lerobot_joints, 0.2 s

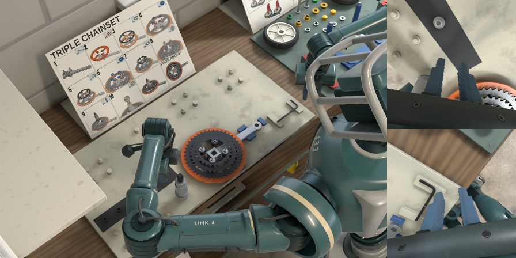R joints 108 67 -117 132 -92 78 -66, 331 -253 77, 0 -1 -100, -76 -65 0, 23. L joints 93 52 -101 103 -90 81 -92, 459 244 68, -1 0 -100, 61 -79 0, 22. Torso joints 360. Base. Camera -178 693 1347, 43 -39 -81, -71 -70 -4
{"right_j1.pos": 107.8, "right_j2.pos": 66.7, "right_j3.pos": -116.6, "right_j4.pos": 132.4, "right_j5.pos": -91.9, "right_j6.pos": 78.1, "right_j7.pos": -66.0, "right_grip.pos": 21, "left_j1.pos": 93.0, "left_j2.pos": 51.8, "left_j3.pos": -101.0, "left_j4.pos": 102.7, "left_j5.pos": -89.9, "left_j6.pos": 81.4, "left_j7.pos": -91.7, "left_grip.pos": 20, "t1.pos": 359.8, "forward.pos": 0.0, "left.pos": 0.0, "turn_left.pos": 0.0}

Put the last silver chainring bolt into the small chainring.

{"right_j1.pos": 107.5, "right_j2.pos": 66.6, "right_j3.pos": -116.8, "right_j4.pos": 132.3, "right_j5.pos": -92.3, "right_j6.pos": 77.8, "right_j7.pos": -65.9, "right_grip.pos": 21, "left_j1.pos": 92.6, "left_j2.pos": 54.0, "left_j3.pos": -102.1, "left_j4.pos": 98.5, "left_j5.pos": -90.3, "left_j6.pos": 80.4, "left_j7.pos": -72.0, "left_grip.pos": 20, "t1.pos": 362.2, "forward.pos": -0.1, "left.pos": 0.2, "turn_left.pos": 0.0}
